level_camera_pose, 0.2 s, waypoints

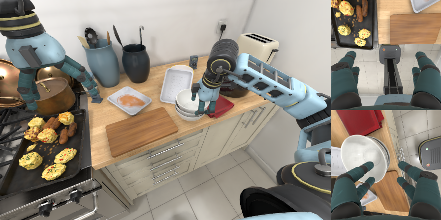R 134 361 387, -3 96 27, 9 27 -96, 47, tips 19 -31 131, 19 32 131, -19 32 131, -19 -32 131. L -248 211 268, 0 100 0, 91 0 40, 112, tips 19 66 131, 19 -66 131, -19 -66 131, -19 66 131. Camera 518, 0 71 70, 100 0 0
R533590347497596527509527404047t500500500i500500500m500500500r500500500 L438553317500600500591500540112t500500500i500500500m500500500r500500500

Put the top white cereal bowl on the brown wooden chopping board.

R533598349498596528510528404038t500504500i500495500m500495500r500505500
